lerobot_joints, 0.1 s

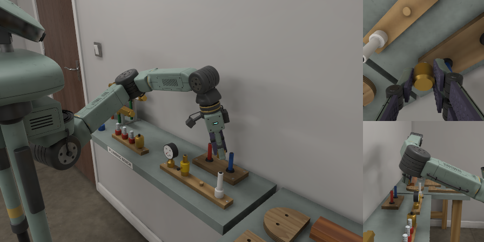R joints -15 111 74 104 77 90 131, 611 -346 126, 19 -18 -97, 69 72 0, 26. Torso joints 593. Camera -35 -783 542, 67 64 -37, 69 -72 1
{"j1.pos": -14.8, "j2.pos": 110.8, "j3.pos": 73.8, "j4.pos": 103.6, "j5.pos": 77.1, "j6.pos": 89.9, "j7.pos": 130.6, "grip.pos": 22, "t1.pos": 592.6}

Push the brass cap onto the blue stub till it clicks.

{"j1.pos": -13.2, "j2.pos": 110.2, "j3.pos": 73.7, "j4.pos": 100.6, "j5.pos": 79.4, "j6.pos": 92.8, "j7.pos": 123.4, "grip.pos": 0, "t1.pos": 591.8}
